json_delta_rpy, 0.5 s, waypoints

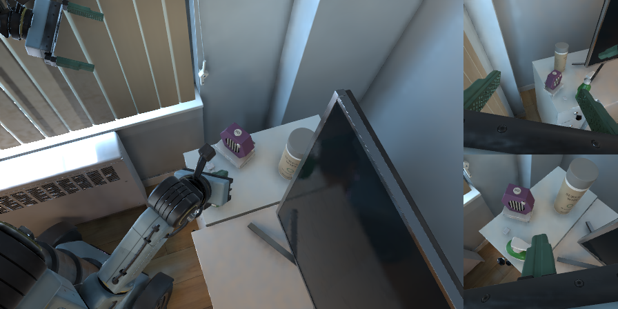R 373 -369 250, 67 -13 -73, 11 -96 27, 0. L 472 -1 397, 41 -84 -35, -91 -34 -25, 110. Camera 83 -503 1029, 40 16 -90, 44 -90 4

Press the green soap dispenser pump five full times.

{"right": {"position": {"x": 4.1, "y": 32.3, "z": -8.4}, "rotation": {"roll": 11.7, "pitch": 16.1, "yaw": 0.4}}, "left": {"position": {"x": 0.0, "y": 0.0, "z": -0.1}}}
